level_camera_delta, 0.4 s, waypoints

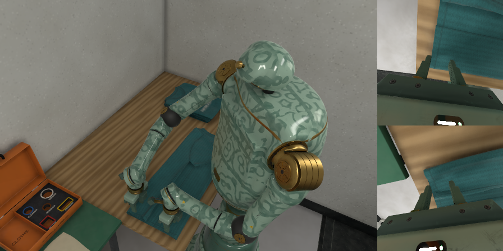R -156 1151 761, 0 100 0, 46 -1 89, 42. L -10 1153 673, -2 100 0, 49 1 87, 42. Base. Camera 1203, 4 66 75, 100 -6 0

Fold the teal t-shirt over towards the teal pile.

R495534497500501500500 L504531501500496498500 B500500500
